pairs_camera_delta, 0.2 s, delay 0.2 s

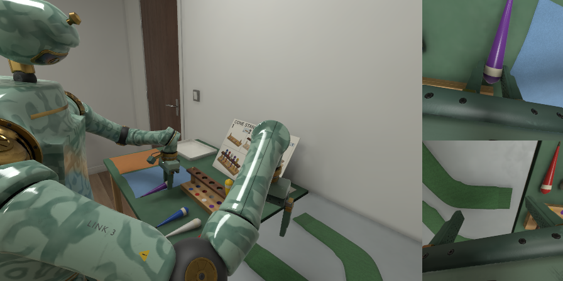R 118 198 507, -4 95 32, -84 -20 51, 110. L -186 190 878, -9 96 27, -57 -27 78, 29. Base. Camera 520, 2 -95 -32

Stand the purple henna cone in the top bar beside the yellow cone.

R: position x=+0 y=+0 z=+0 | L: position x=+36 y=-37 z=-41 rotation rx=+9.8 ry=+4.1 rz=-13.1 grip=-3 | base forward=+0 left=+0 turn_left=+0.0
